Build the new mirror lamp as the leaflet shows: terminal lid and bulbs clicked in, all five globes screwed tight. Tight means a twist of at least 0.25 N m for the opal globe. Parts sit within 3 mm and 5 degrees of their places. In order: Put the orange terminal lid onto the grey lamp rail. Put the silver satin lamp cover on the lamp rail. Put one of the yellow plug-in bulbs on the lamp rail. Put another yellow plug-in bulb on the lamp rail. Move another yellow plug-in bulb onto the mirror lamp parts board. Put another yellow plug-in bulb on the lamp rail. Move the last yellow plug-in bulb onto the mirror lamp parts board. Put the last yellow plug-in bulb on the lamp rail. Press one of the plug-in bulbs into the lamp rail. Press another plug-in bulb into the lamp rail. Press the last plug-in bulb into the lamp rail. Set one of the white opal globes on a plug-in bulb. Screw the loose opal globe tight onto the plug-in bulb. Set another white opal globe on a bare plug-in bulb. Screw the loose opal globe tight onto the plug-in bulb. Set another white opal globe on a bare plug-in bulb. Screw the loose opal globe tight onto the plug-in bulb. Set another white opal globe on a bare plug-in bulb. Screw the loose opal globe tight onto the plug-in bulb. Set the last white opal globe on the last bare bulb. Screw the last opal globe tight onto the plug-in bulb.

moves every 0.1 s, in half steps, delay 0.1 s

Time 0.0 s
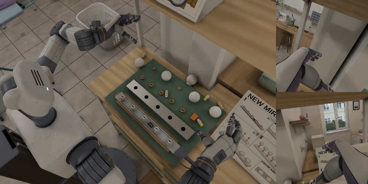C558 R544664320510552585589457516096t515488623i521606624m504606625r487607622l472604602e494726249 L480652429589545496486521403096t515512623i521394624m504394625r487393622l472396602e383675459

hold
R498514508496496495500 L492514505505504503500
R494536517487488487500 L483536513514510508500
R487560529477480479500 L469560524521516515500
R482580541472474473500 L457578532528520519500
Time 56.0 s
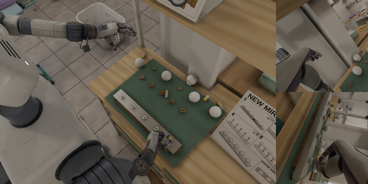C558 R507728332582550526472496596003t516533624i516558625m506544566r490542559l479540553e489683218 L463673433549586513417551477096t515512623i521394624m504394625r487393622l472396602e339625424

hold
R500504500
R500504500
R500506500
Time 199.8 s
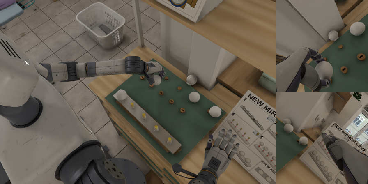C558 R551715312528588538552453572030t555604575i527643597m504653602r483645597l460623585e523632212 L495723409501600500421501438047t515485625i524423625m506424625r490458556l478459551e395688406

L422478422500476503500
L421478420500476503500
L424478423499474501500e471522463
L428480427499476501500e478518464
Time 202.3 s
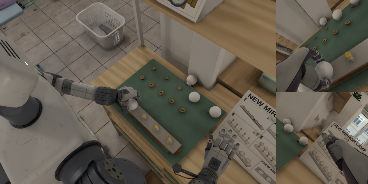C558 R551715311528588538552453572030t555604575i527643597m504653602r483645597l460623585e523632212 L466728380500600501420500440047t515485625i523423625m506424625r490458556l478459551e370691399

L501502499497606500500
L500502500497602500500
L500502500499602499500
L500502500499596499500
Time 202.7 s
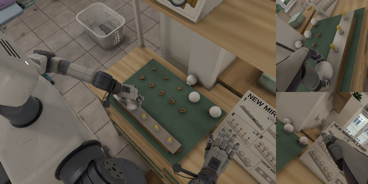C558 R551715312528588538552453572030t555604575i527643597m504653602r483645597l460623585e523632212 L466728379499600501401499511047t515485624i524423625m506424625r490457556l478459551e368674418

L500502500497592500500
L500502500499592501500e563450541
L500502500500592500500
L499502501500596500500
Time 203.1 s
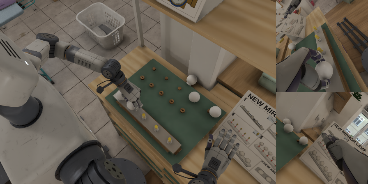C558 R551715312528588538552453572030t555604575i527643597m504653602r483645597l460623585e523632212 L466728379500600501429499571047t514485624i524423625m506424625r490457556l478459551e377662428

L499502501499602501500
L500502500499606501500
L500502500499608501500
L500502500499606501500
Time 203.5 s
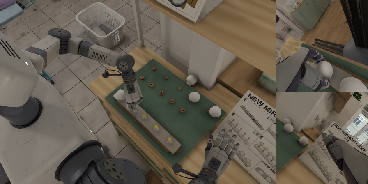C558 R551715311528588538552453572030t555604575i527643597m504653602r483645597l460623585e523632212 L466728379500600500493500600047t515485624i524423625m506424625r490457556l478459551e394660429

L500502500501606501500e600490482
L500502500501608501500e598480481
L499502501501608501500e592476478
L499502501500606500500
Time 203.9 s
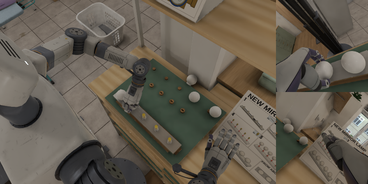C558 R551715312528588538552453572030t555604575i527643597m504653602r483645597l460623585e523632212 L466728379500600500564500577047t515485624i524423625m506424625r490457556l478459551e413659426

L499502501500604500500t502484498
L500502503501598501500e563480476
L501500501501586501500e557468482
L501502501501562501500t501491499i499505499m500505499e546462488
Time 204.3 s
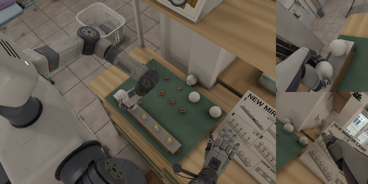C558 R551715312528588538552453572030t555604575i527643597m504653602r483645597l460623585e523632212 L466728379500600499599500513047t515485624i524423625m506424625r490457556l478459551e428655421

L501502501500534500500t500499500i500501500m500501500
L501502501500498500500t500502500i500498500m500498500
L501502501500458500500t500504500i500496500m500496500
L501502501500424500500t500506500i500494500m500493500r500501502l500500502
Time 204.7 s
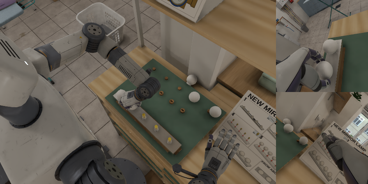C558 R551715311528588538552453572030t555604575i527643597m504653602r483645597l460623585e523632212 L466728379500600500599500487050t515486624i524421625m506422625r490457556l478459551e433650420

L500500500500402500500r500501504l500501503e447514525
L497500500500390500500t500502500r500502507
L499498499500386500500r500501506l501502505
L499500499499386499500r500500504l500500503e408512533
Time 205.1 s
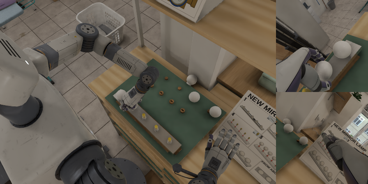C558 R551715312528588538552453572030t555604575i527643597m504653602r483645597l460623585e523632212 L466728379500600501587500550061t515491624i524416625m506416625r490459560l478459554e423653424

L500500500499386499500r500500502l500500503
L501500501499386499500r500500502l500500502
L500500500500384500500e395500521
L500498500501388499500r500500502
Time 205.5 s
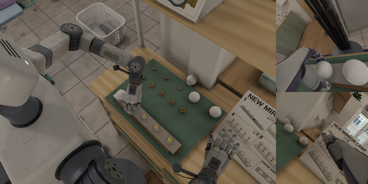C558 R551715312528588538552453572030t555604575i527643597m504653602r483645597l460623585e523632212 L466729379499600500522500598061t515491624i524416625m506415625r490459564l478460558e404656430

L501498499500394497500l501500501
L501498499500398497500e413506497
L500498497499404499500e415532480
L500498497497408497500e414562458
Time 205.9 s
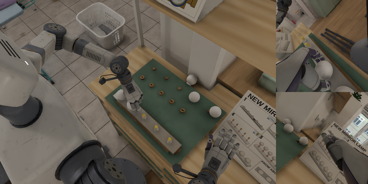C558 R551715312528588538552453572030t555604575i527643597m504653602r483645597l460623585e523632212 L466729380499600501446499584061t515491624i524416625m506415625r490459566l479460559e385656432

L500500497500408497500e419580440
L500500500501406499500
L501500501503402500500
L501498501503394500500
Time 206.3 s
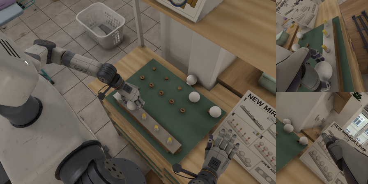C558 R551715312528588538552453572030t555604575i527643597m504653602r483645597l460623585e523632212 L466729379499600499405499532061t515491624i524416625m506415625r490459566l479460559e369669422

L501498501503386497500
L501498501503386497500
L500498500503388500500t500491500i500509500m500508500
L500496500503402500500t500488500i500512500m500512500
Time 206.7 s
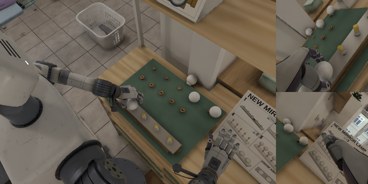C558 R551715312528588538552453572030t555604575i527643597m504653602r483645597l460623585e523632212 L466729380500600499410499456061t515491624i524416625m506415625r490459566l479460559e367687403

L499498499503426500500t500488500i500512500m500512500
L501498499503460500500t501498500i499497500m500498500r500500499
L503498500501486501500t503492499i499499500m500498499r500500497l500500498
Lt504486498i498503499m500502498
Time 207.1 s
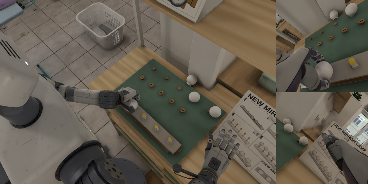C558 R551715311528588538552453572030t555604575i527643597m504653602r483645597l460623585e523632212 L466728380501600499445500416048t513486625i525423626m506423626r490459566l479460559e374698387

L501498501t502486498r500500497l501500497
L501498501t502483497i499509498m500508498r500500497
L501498501500510500500i500509499l501499498
L503498503500536500500r500500497l500500498e480476543
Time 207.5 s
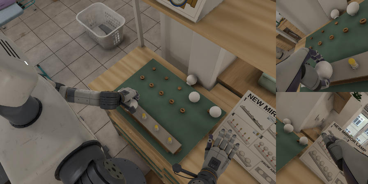C558 R551715312528588538552453572030t555604575i527643597m504653602r483645597l460623585e523632212 L466729380500600500446500416047t514484624i523422625m506423625r490460562l479460556e375699386

L504498501500566500500m500507499l500500498
L503498500500592500500r500499497l500500498
L503498500499608499500i499507499m500506499l500499498e463416609
L503498497499614499500
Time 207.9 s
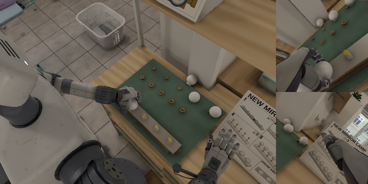C558 R551715312528588538552453572030t555604575i527643597m504653602r483645597l460623585e523632212 L466729380499600500416499446047t514485624i524423625m506424625r490459559l479460554e369691399

L503498497499614499500t501482498r500499498l500499498
L501498496497606500500
L500498497497598500500
L500498497497596500500r499499499
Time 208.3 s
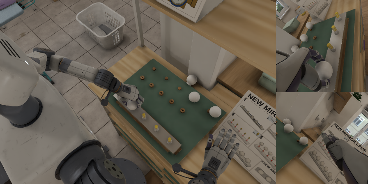C558 R551715312528588538552453572030t555604575i527643597m504653602r483645597l460623585e523632212 L466729380499600501403499523047t514485624i524423625m506424625r490458557l478459551e368672419

L500498497499592499500e559446545
L500498497499594499500
L500498497497600500500
L500500497499608501500
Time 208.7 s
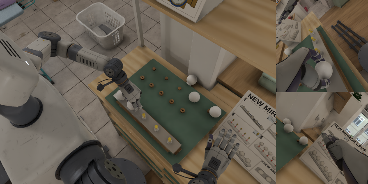C558 R551715312528588538552453572030t555604575i527643597m504653602r483645597l460623585e523632212 L466729379500600501439499579047t514484625i524423625m506423625r490457556l478459551e380661429

L500498497499612501500
L497498497499614501500t500483497
L497500497499614501500
L497500497500616500500
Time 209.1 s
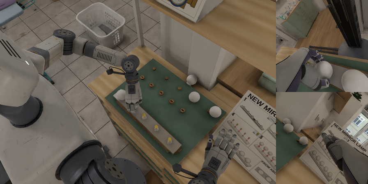C558 R551715312528588538552453572030t555604575i527643597m504653602r483645597l460623585e523632212 L466729379500600500514500599047t514484625i524423625m506423625r490457556l478459551e399661428

L497498497501616501500e602476479
L497498500501616501500
L497498500501616501500e585474475
L497498500501610501500
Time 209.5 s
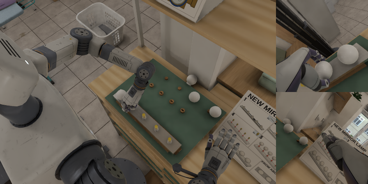C558 R551715312528588538552453572030t555604575i527643597m504653602r483645597l460623585e523632212 L466729379501600500583500556047t513484624i524422625m506423625r490457556l478459551e419658424

L499498501501596501500e564462483
L499498501501574501500t501489498i499505499m500504499e550460489
L499498501500540500500t500497500i500501500m500501500
L499498501500506500500t500501500i500498500m500498500
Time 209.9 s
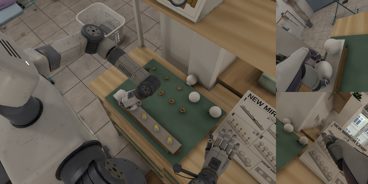C558 R551715312528588538552453572030t555604575i527643597m504653602r483645597l460623585e523632212 L466729379500600500599500490047t513484624i524423625m506423625r490457556l478459551e432652420

L499498501500466500500t500503500i500496500m500496500
L500500500500430500500t500506500i500493500m500493500r500500501l500500501
L500502500500404500500t502506500i500495500r500501502l500500503e451516521
L500500500500392500500t502504500r500502506l500501503
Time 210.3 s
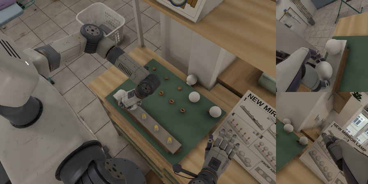C558 R551715312528588538552453572030t555604575i527643597m504653602r483645597l460623585e523632212 L465729379500600500600500509055t513488624i524418625m506419625r490457556l478459551e430653421

L501500499500388500500t502501500m501499500r500501504l501502505
L501500499499386499500t501499500l500501503e412512531
L501500499499384499500r500500502l500500503
L500500500499384499500l500500502
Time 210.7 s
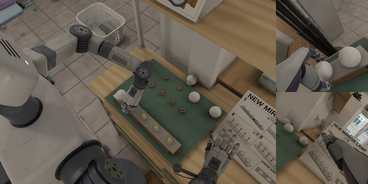C558 R551715312528588538552453572030t555604575i527643597m504653602r483645597l460623585e523632212 L466729379500600501563500578061t515492624i524416625m506416625r490459561l478460556e415656427

L500500500500386500500r500500502e395502521
L500500500501388499500r500500502l501500501
L503500500500390497500r500500502l501500501
L501500499500396497500r500500502
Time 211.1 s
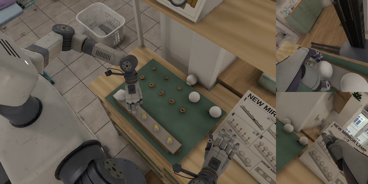C558 R551715312528588538552453572030t555604575i527643597m504653602r483645597l460623585e523632212 L466729379499600501484499599060t515491624i524416625m507416625r490459564l478460558e394656431

L500498497500398497500e410532480
L500498497500400497500r500501501l500501501e406568452
L499500499500400497500e415584433
L501500501501404499500
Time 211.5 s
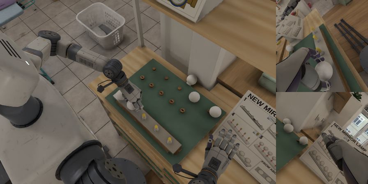C558 R551715312528588538552453572030t555604575i527643597m504653602r483645597l460623585e523632212 L466729379499600500421499561060t515491624i524416625m507416625r490459566l479461559e376663427

L501500501501402499500
L503498503503394497500
L501498501503388497500
L500498500503384500500
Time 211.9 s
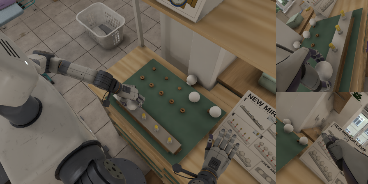C558 R551715312528588538552453572030t555604575i527643597m504653602r483645597l460623585e523632212 L466729380499600499400499494060t515491624i524416625m507416625r490460566l478461560e366678413

L500498500503388500500t500491500i500510500m500510500
L500498500503404500500t500488500i500512500m500512500
L500498500503430500500t500493500i500511500m500511500
L501498499503462500500t501498500i500497500m500497500
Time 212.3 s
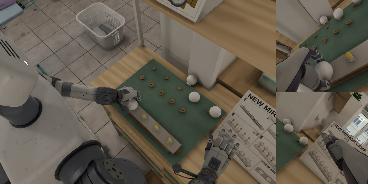C558 R551715311528588538552453572030t555604575i527643597m504653602r483645597l460623585e523632212 L466729380500600499433499426049t514487625i524423626m507423626r490460566l478461560e371696390

Lt502491499i499499500m500499499r500499498l501499498
Lt503484498i499502499m499502498r500500497
L501498501t502486498l501499497
L503498503501512501500t502483497i499509498m500509498r500500497
